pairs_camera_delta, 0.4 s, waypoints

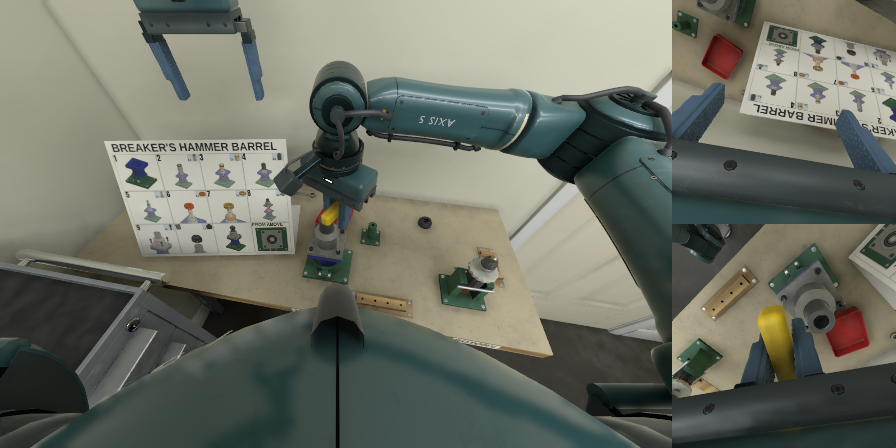R 2 -9 422, 0 64 77, -81 -46 37, 17. L -182 -211 361, 0 64 77, -100 0 0, 110. Base. Head 0 50. Camera 548, 0 -64 -77

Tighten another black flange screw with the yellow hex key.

R: position x=+3 y=+0 z=-1 rotation rx=+0.0 ry=-32.7 rz=-40.0 grip=-17 | L: position x=+0 y=+0 z=+0 | head pan=-0.1 tilt=-0.1
